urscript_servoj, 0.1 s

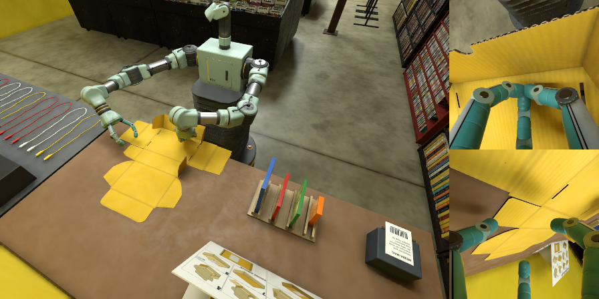R joints 85 36 -67 52 -97 94 69, 681 -215 62, 22 66 -72, -21 75 63, 78, tips 0 -47 147, 41 24 146, -41 24 147. L joints 88 14 -77 68 -114 125 123, 511 13 30, -36 -26 -90, -35 93 -13, 0, tips 0 7 143, 6 -3 142, -5 -3 143. Torso joints 214. Base. Camera 1077 483 768, -59 -27 -76, -42 91 0
servoj([1.4818, 0.6221, -1.1755, 0.9108, -1.6904, 1.6328, 1.1981]) # right
rq_move(114) # right
set_thumb([0.000, -0.047, 0.147]) # right
set_index([0.041, 0.024, 0.146]) # right
set_middle([-0.041, 0.024, 0.147]) # right
servoj([1.5393, 0.2422, -1.3385, 1.1801, -1.9856, 2.1826, 2.1485]) # left
rq_move(255) # left
set_thumb([0.000, 0.007, 0.143]) # left
set_index([0.006, -0.003, 0.142]) # left
set_middle([-0.005, -0.003, 0.143]) # left
set_torso([0.214])
set_base([0.000, 0.000, 0.0000])

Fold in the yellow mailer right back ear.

servoj([1.4352, 0.6187, -1.1520, 0.9046, -1.6624, 1.6004, 1.1747]) # right
set_middle([-0.041, 0.023, 0.146]) # right
servoj([1.4939, 0.2603, -1.3244, 1.2381, -1.9956, 2.1449, 2.1938]) # left
set_thumb([0.000, 0.000, 0.140]) # left
set_index([-0.003, 0.002, 0.137]) # left
set_middle([0.004, 0.002, 0.137]) # left
set_base([0.000, 0.000, -0.0003])
